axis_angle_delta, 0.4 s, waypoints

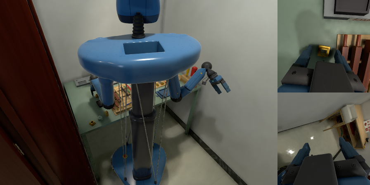R -3 -636 1091, -61 -47 -64, -71 -3 70, 94. L 459 359 836, 25 5 -97, 21 -98 0, 73. Base. Camera -889 134 1851, 78 -11 -61, -15 -99 -1

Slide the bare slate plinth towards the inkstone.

right position: 0.0 0.0 0.0
left position: 0.9 3.3 6.0; rotation: 0.20 0.21 -0.96 3.7
base: 0.0 0.0 0.0
